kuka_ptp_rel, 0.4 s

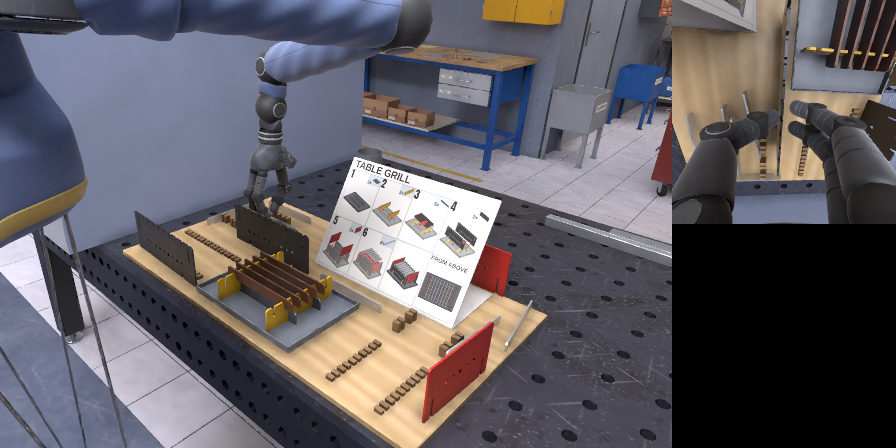R joints 83 36 -106 100 -72 -5 -7, 714 -172 157, -7 3 -100, -94 34 7, 12, tips 0 -18 176, 15 17 178, -15 17 178. Torso joints 892. Base. Camera -389 -810 725, 83 34 -44, 38 -92 2

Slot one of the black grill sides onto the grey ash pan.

PTP_REL {A1 -0.62, A2 -0.11, A3 -0.17, A4 -0.53, A5 0.49, A6 -0.41, A7 -0.44}
GRIP(11.9)
